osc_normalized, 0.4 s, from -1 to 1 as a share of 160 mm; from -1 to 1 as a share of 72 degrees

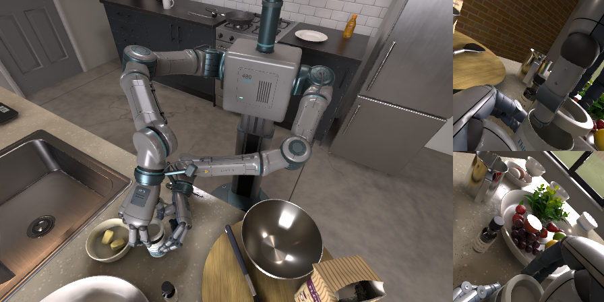R 689 -116 115, 0 0 -100, 100 -1 0, 55, tips 15 12 122, 24 81 123, 6 82 123, -8 29 68, -17 30 59. L 688 -115 50, 83 -42 -37, -46 -89 -1, 48, tips 15 -14 122, 24 -76 123, 6 -76 123, -8 -29 64, -17 -31 56. Camera 876 110 647, -68 -19 -71, -31 95 4

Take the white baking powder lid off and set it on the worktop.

[-0.001, -0.003, 0.008, 0.000, -0.002, 0.001, 0.14, 0.000, 0.000, 0.000, 0.000, 0.000, 0.000, 0.000, 0.000, 0.000, 0.001, 0.004, -0.018, -0.001, 0.005, -0.011, 0.000, 0.000, 0.000, 0.000, 0.000, 0.000, 0.29, 0.000, 0.000, 0.000, 0.000, 0.000, 0.000, 0.000, 0.000, 0.000, 0.000, 0.000, 0.000, 0.000, 0.000, 0.000]
